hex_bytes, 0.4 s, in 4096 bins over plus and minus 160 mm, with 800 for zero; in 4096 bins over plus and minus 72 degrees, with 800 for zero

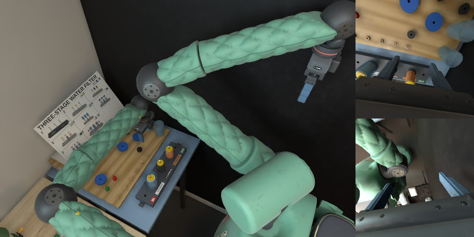R 378 536 568, 0 100 0, 51 0 86, 110. L -173 1018 752, 0 100 -1, 46 0 89, 70. Base. Camera 2059, -1 77 64, 100 2 0

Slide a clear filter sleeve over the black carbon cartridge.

808805802800800800000AD6BDD8D68008008005D2800800800
